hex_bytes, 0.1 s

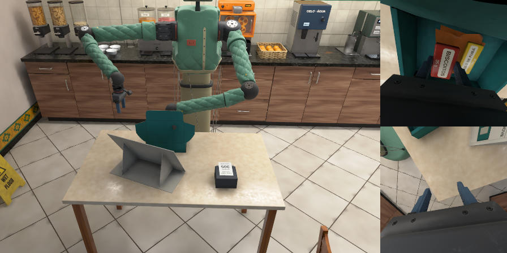R -448 873 1592, 0 100 0, -21 0 -98, 65. L -111 1063 1544, 0 100 0, -100 0 3, 51. Base. Camera 1136, 0 54 84, 100 -1 0

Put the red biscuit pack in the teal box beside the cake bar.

80080080080080080069D80980089A80080080091D800800800
